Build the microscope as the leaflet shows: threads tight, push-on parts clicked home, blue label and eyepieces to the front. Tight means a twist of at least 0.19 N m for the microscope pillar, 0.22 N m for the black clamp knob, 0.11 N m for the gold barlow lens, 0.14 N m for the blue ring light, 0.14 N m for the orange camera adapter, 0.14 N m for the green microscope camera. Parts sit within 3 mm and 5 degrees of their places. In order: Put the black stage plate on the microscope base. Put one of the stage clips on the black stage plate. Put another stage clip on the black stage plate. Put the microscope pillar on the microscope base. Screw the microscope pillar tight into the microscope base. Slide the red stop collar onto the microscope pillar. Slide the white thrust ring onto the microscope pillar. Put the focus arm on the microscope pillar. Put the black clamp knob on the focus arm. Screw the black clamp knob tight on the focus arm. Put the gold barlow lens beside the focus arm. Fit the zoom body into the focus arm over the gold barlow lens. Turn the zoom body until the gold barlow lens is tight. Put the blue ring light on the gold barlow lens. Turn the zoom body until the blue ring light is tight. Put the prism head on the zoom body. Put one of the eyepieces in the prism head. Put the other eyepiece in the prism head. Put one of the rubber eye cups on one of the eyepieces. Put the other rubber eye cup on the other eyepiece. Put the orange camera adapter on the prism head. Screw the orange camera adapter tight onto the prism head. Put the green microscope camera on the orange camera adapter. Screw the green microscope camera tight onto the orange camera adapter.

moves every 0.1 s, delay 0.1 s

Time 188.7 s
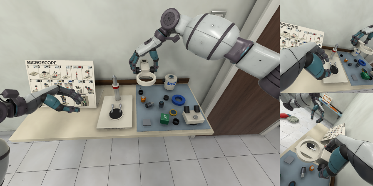C543 R502588389501600501400501495090t522503654i534613655m509613654e608552320 L429599337570570515520500402031t521468653i533416655m509416654e377639219 E497543

R454490475e481494510
R450496481e475495512
R447498489e466497515
R447500500e460498516
R449502510e455498516
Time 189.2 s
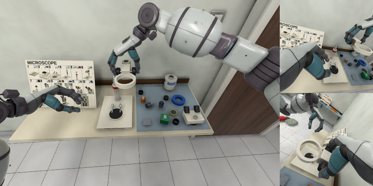C543 R477583377501600500400501496090t522503654i534613655m509613654e596550326 L429600337570570515520500402031t521468653i533416655m509416654e377639219 E497543

R460507512e463501511
R477514508e479507505
R493520503e496509500
R501522501
R502516500
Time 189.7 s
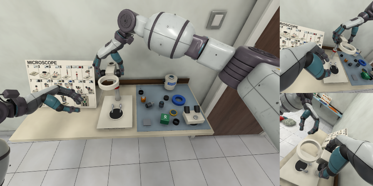C543 R459590381501600499400501496090t522503654i534613655m509613654e580551330 L429600337570570514520500402031t521468653i533416655m509416654e378639219 E497543

R500508500
hold
hold
R501498499
hold
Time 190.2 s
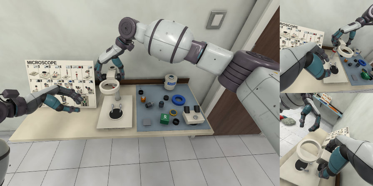C543 R459595381501600499400501496090t522503654i534613655m509613654e581554330 L429600337570570515520500402031t521468653i533416655m509416654e377639219 E497543

hold
hold
R500499499500501500500
R501500499501501500500
R501501499
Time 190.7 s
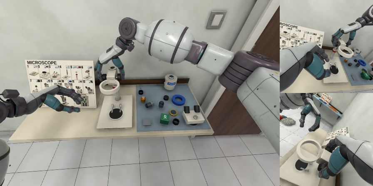C543 R460595381501600500400501497090t522503654i534613655m509613654e581554330 L429600337570570515520500402031t521468653i533416655m509416654e377639219 E497543

R500501499
R500501499
R500502499
R500501500
hold
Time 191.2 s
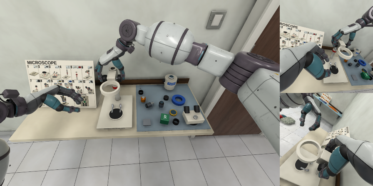C543 R460597381500600501400501497090t522502654i534613655m509613654e582555330 L429599337570570515520500402031t521468653i533416655m509416654e377639219 E497543

hold
R500500500
hold
R500501500
R500502500
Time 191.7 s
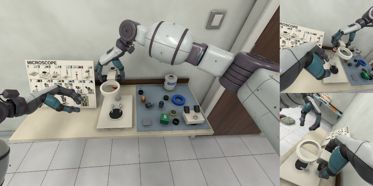C543 R460597381500600501400500497090t522502654i534613655m509613654e582555330 L429599337570570515520500402031t521468653i533416655m509416654e377639219 E497543

hold
hold
hold
R500498501
R499496501
hold
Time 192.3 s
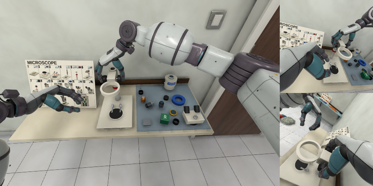C543 R460597381500600501400500496090t522503654i534613655m510613654e582556330 L429599337570570515520500402031t521468653i533416655m509416654e377639219 E497543

hold
R500498500
hold
hold
R500496501498500500500
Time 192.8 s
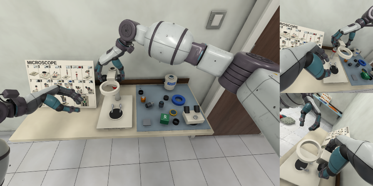C543 R459597381501600501400501497090t522502654i534613655m509613654e581555330 L429599337570570515520500402031t521468653i533416655m509416654e377639219 E497543

R500494501497500500500
R500496501
R500500500
R500502500
R501502500
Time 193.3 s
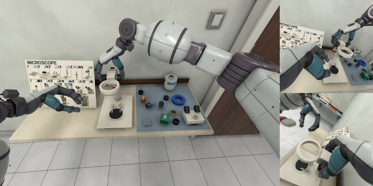C543 R459596381500600498400500496090t522502654i534613655m509613654e580555330 L429599337570570515520500402031t521468653i533416655m509416654e377639219 E497543

R501501500
hold
hold
R501498501
R501496502
R501496502
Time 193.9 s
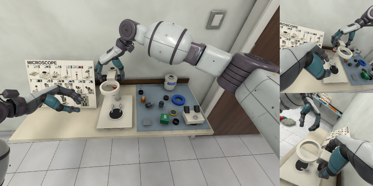C543 R459596381500600498400500496090t522503654i534613655m510613654e580556330 L429599337570570515520500402031t521468653i533416655m509416654e377639219 E497543

R501497501
hold
hold
R500497500501500500500
R500496499
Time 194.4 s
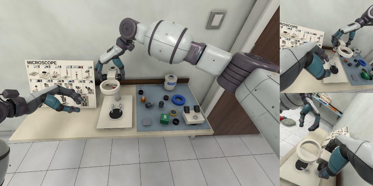C543 R460596382500600498400500496090t522503654i534613655m509613654e580555330 L429600337570570515520500402031t521468653i533416655m509416654e377639219 E497543

R500498499501500500500
R500500500
R499501500
R499499499
R500498498
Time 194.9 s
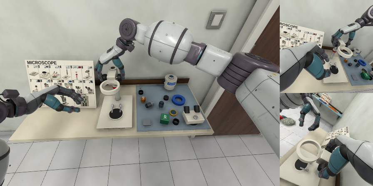C543 R459596382500600499400500496090t522502654i534613655m509613654e580556330 L429599337570570515520500402031t521468653i533416655m509416654e377639219 E497543

R501498498
hold
R502498500
hold
R500499501
